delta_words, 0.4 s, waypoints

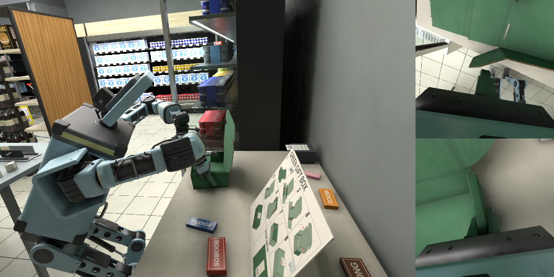R -11 574 933, 46 89 -5, -1 -5 -100, 13. L -172 534 1202, -1 100 1, 4 1 -100, 0. Base. Camera 604, -3 35 94, 100 7 0

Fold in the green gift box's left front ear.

R right 1 down 11 near 1 tipright 1 close 2 L right 20 down 50 away 19 tipaway 0 open 1 B500500500
